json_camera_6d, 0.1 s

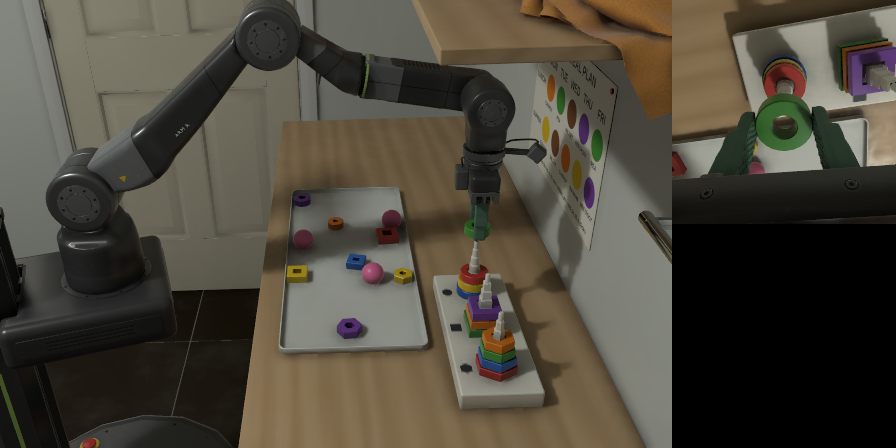R 250 3 1275, 2 87 50, -6 50 -86, 45. Base. Camera 1619, -3 -87 -50
{"arm": {"position": [0.250, 0.003, 1.275], "rotation": [0.998, 0.008, -0.063, -0.059, 0.500, -0.864], "gripper": 0.045}, "base": [0.000, 0.000, 0.000]}

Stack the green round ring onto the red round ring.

{"arm": {"position": [0.250, 0.015, 1.282], "rotation": [0.998, 0.008, -0.064, -0.059, 0.500, -0.864], "gripper": 0.031}, "base": [0.000, 0.000, 0.000]}
